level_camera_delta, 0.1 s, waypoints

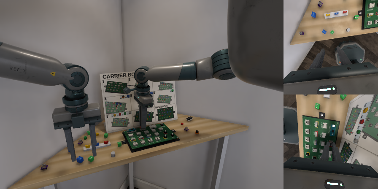R 3 406 711, -1 100 0, -36 0 93, 12. L -192 353 428, 0 100 0, 93 0 35, 53. Base. Camera 449, 0 32 95, 100 0 0

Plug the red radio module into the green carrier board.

R498508497500500499488 L500500500500500500500 B500500499
